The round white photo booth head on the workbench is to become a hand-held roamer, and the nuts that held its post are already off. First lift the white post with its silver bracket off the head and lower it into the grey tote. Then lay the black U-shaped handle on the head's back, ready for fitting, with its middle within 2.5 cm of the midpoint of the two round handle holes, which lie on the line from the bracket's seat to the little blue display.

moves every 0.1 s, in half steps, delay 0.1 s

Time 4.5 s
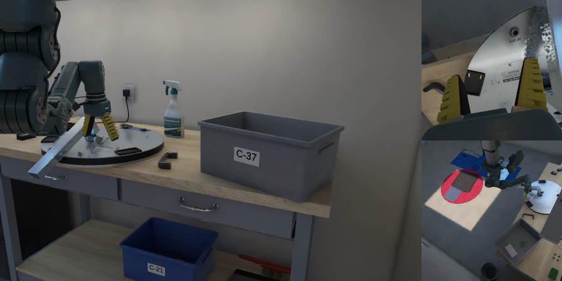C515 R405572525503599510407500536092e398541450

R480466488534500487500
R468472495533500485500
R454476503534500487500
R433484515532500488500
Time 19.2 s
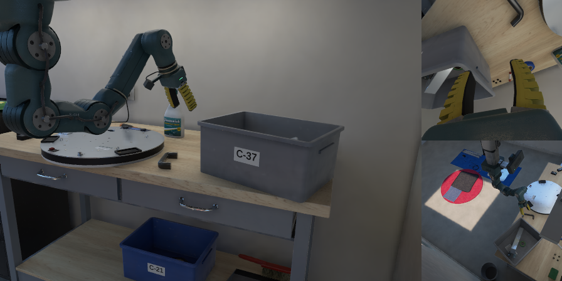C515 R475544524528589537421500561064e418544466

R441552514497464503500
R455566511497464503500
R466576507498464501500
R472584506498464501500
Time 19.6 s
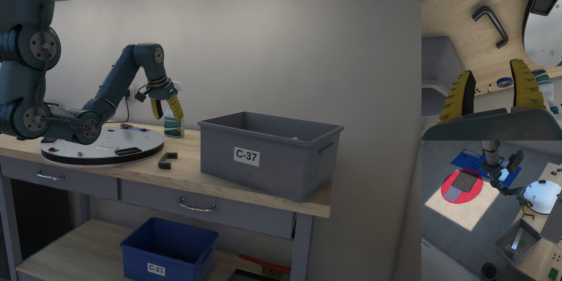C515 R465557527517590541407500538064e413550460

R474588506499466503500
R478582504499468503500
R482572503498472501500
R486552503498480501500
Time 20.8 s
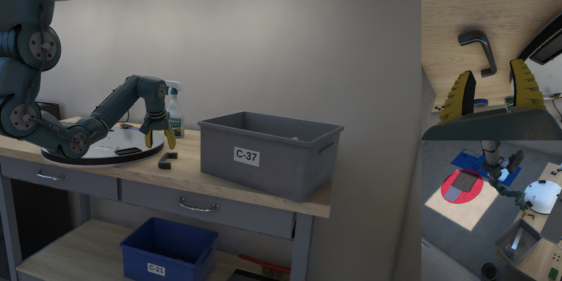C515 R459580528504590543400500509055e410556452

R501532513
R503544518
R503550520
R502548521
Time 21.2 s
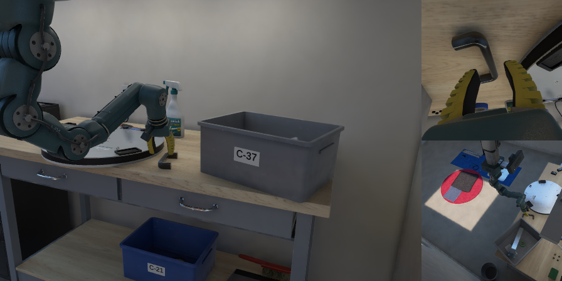C515 R459589532503591542400500509046e410558453

R502536516
R502522510
R500510506
hold
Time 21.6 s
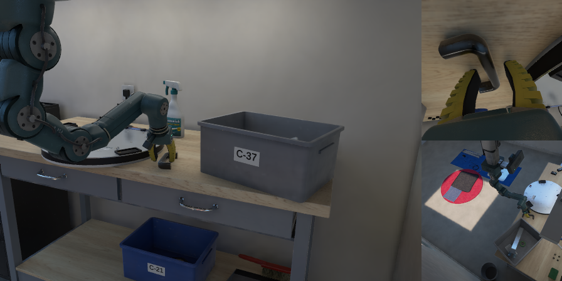C515 R459594535503590542400500509046e410558454

R500500500
hold
R499500498500500500460
R500500500500500500460
R500500500500500500460
R500500500500500500460
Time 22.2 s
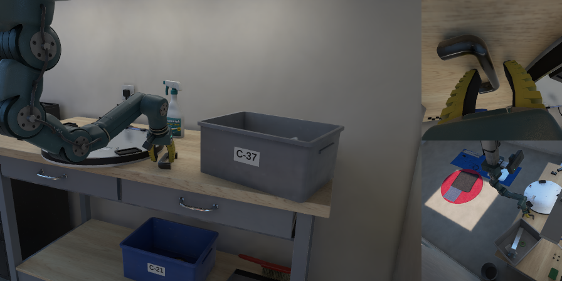C515 R459594535504590543400500509034e410558454

hold
hold
hold
R500502500
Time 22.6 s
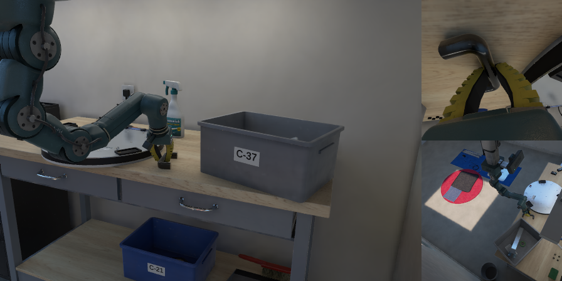C515 R459594535504590543400500509013e410558454

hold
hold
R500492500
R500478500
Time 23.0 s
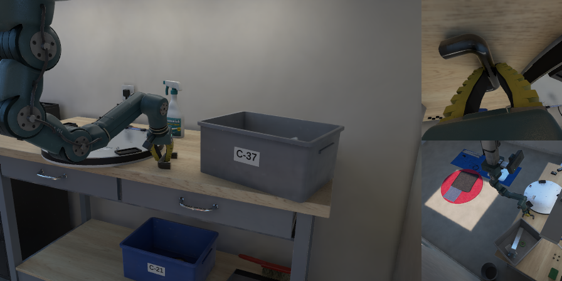C515 R459594535503590543400500509012e410558454

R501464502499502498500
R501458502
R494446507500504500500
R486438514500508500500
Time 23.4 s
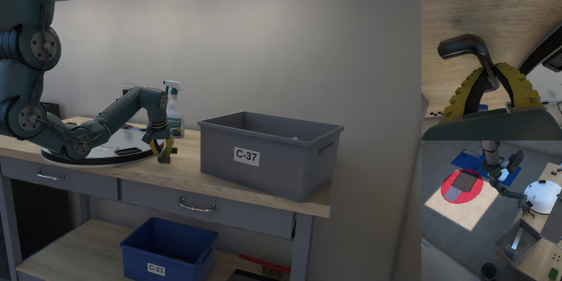C515 R459587535505591542401500510015e410556456

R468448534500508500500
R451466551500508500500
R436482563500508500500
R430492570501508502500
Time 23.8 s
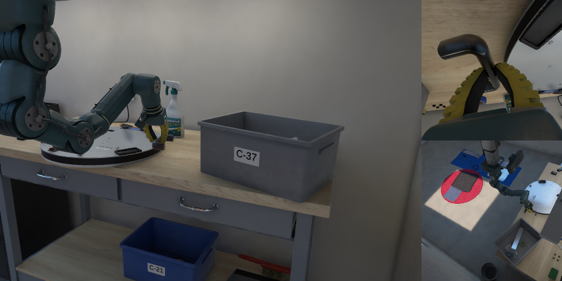C515 R451577543507591542401500516016e409553462

R429498572501508502500
R429496572500508500500
R427496573502508499500
R427498573502508499500
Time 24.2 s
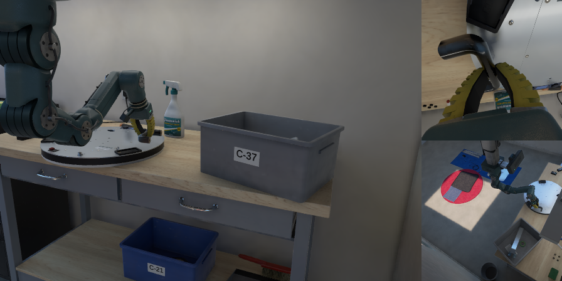C515 R436576559510591541403500523013e404551471

R429498572500506500500
R429496572500506500500
R427496573503508501500
R427498571503508501500
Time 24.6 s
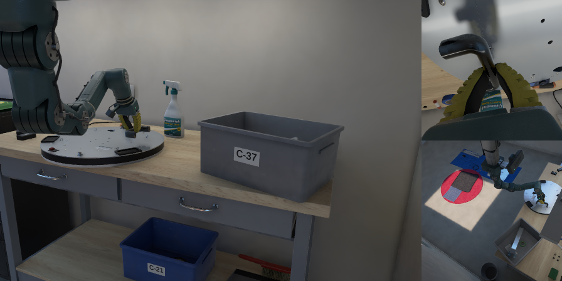C515 R422576572512591540404500527012e400547480

R428498570502506499500
R430496570502506499500
R435496566500508500500
R443496558501506502500
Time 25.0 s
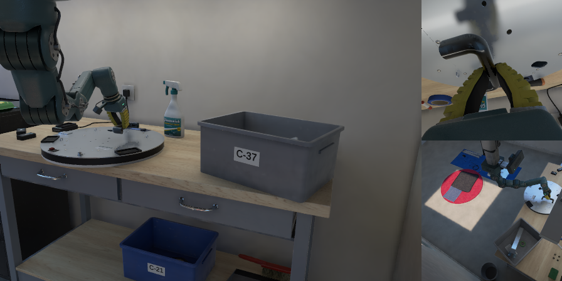C515 R405576590514591540406500534012e390535495

R461496543503504501500
R476500526
hold
R497498503500500500500
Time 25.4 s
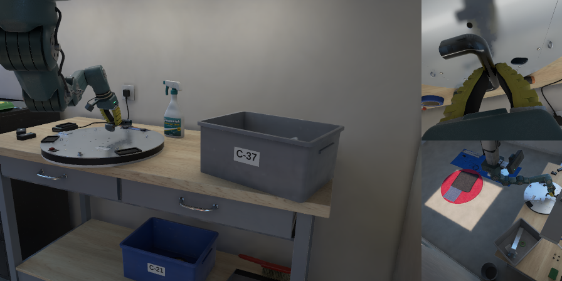C515 R397576598515591540407500536012e387529501

hold
hold
R502512499
R502524499
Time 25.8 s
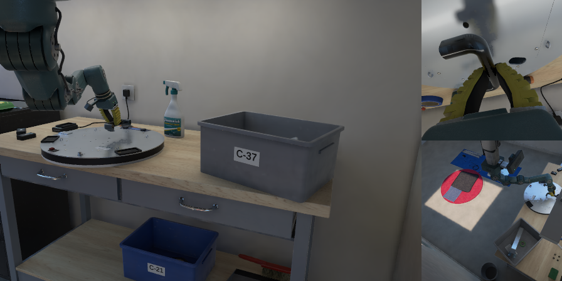C515 R397575598515591540407500536012e387530501

R502532499
R500530500
R500526500
R500518500
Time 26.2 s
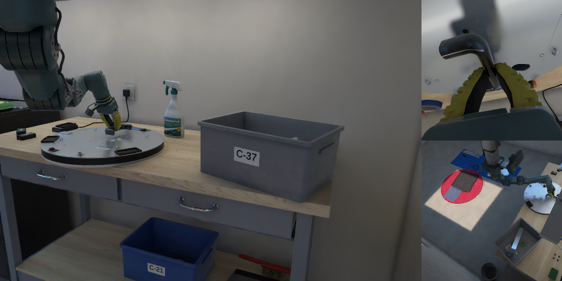C515 R397582598515591539407500536012e387532500

hold
hold
hold
R500500500500500500540
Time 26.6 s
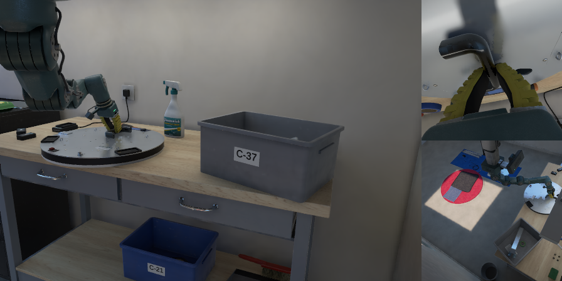C515 R397584598515591540407500536012e387532500

hold
R500500500
hold
hold
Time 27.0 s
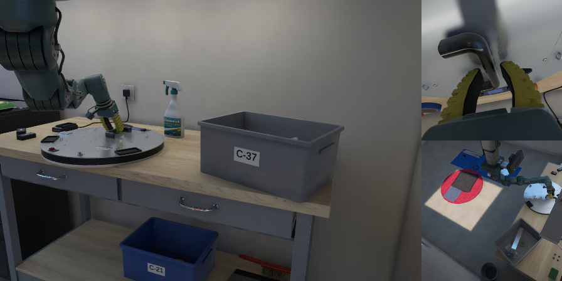C515 R397584598515590540407500536046e387532500

hold
hold
hold
R499490496500500500540
R496476489500500500540
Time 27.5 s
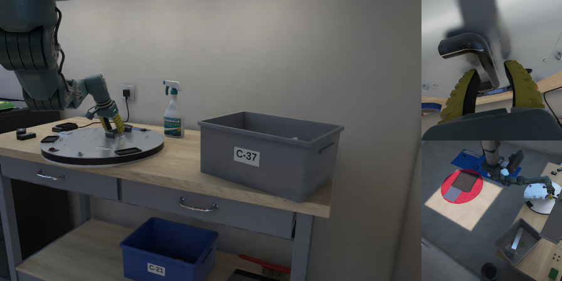C515 R397583597515591540407500536047e387532500

R490454480500500500540
R489438472498500501535
R488426468
R488428468
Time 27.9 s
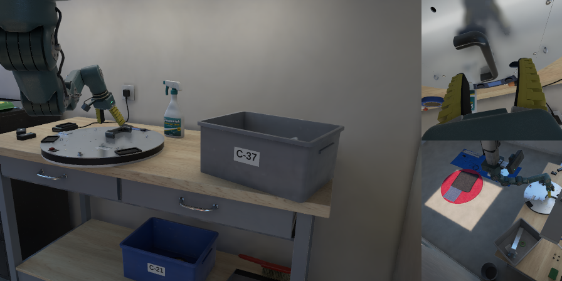C515 R395571592515591540407499536092e386533496

R491446476
R495466487
R500486494
R499496498
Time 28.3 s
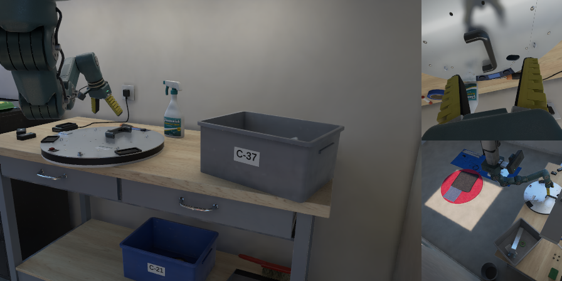C515 R393563589515591540407499536092e386532495

hold
hold
hold
hold
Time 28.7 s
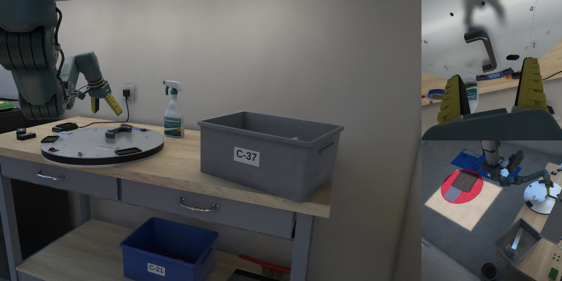C515 R393563588515591539407500536092e386532495

hold
hold
hold
hold
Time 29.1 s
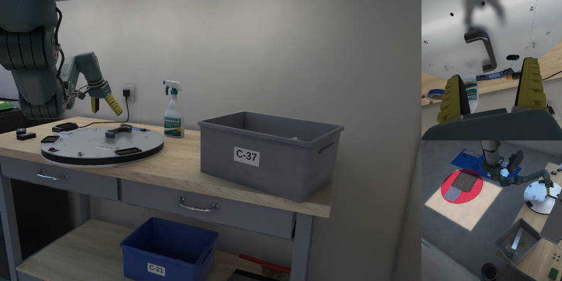C515 R393563588515591539407500536092e386532495

done
